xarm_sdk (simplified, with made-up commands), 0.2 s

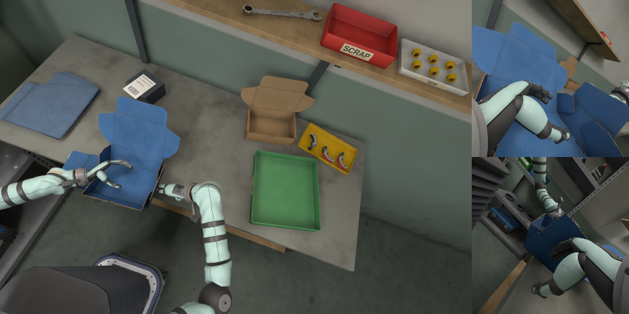R 508 -167 905, 0 26 -97, 1 97 26, 55, tips 13 6 104, 18 73 105, 4 74 105. L 513 9 919, -1 -97 -24, -100 3 -7, 63, tips 13 -1 104, 18 -78 106, 3 -77 106. Base. Camera 335 -343 1757, 43 0 -90, 30 -94 15
right.set_servo_cartesian([508.2, -166.8, 904.8, 164.9, -0.1, 179.4])
right.set_gripper_position(584)
right.move_thumb(12.7, 5.5, 104.2)
right.move_index(17.8, 73.5, 104.8)
right.move_middle(3.7, 73.6, 105.3)
left.set_servo_cartesian([513.2, 9.4, 919.5, -164.5, -75.7, -106.8])
left.set_gripper_position(669)
left.move_thumb(12.7, -1.5, 104.1)
left.move_index(17.6, -77.7, 105.5)
left.move_middle(2.9, -77.3, 105.8)
base.move(0.0, 0.0, 0.0)

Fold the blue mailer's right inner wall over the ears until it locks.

right.set_servo_cartesian([509.2, -173.9, 905.3, 165.0, -0.1, 179.5])
right.set_gripper_position(582)
right.move_thumb(13.1, 6.0, 105.0)
right.move_index(17.1, 73.2, 105.6)
right.move_middle(2.9, 73.8, 105.3)
left.set_servo_cartesian([514.3, 2.6, 918.6, -164.4, -75.7, -106.7])
left.set_gripper_position(671)
left.move_thumb(12.0, -1.6, 104.8)
left.move_index(17.5, -78.1, 105.4)
left.move_middle(3.0, -77.5, 105.8)
base.move(-1.0, 6.4, 0.0)
